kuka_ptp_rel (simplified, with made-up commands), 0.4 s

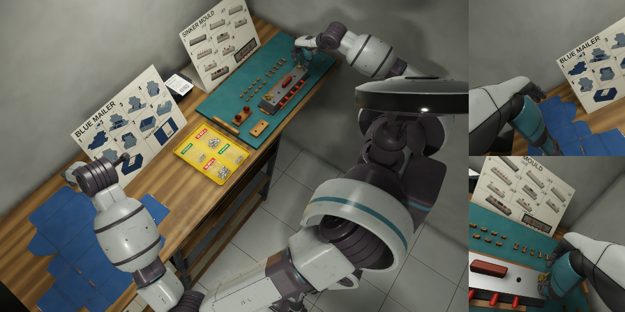R joints -19 55 30 110 45 -65 24, 476 -661 104, 1 0 -100, 93 -36 1, 21, tips 22 29 153, 22 87 154, 9 54 93. L joints 46 43 -17 102 41 -89 21, 728 371 264, 0 0 -100, -100 0 0, 119, tips 21 13 152, 30 -130 154, 6 -130 154. Torso joints 567. Base. Camera 91 633 1342, 26 -47 -84, -86 -52 3

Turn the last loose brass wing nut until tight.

R: PTP_REL {A1 -1.26, A2 3.09, A3 -0.29, A4 2.34, A5 10.84, A6 2.56, A7 -12.76}
R: GRIP(20.2)
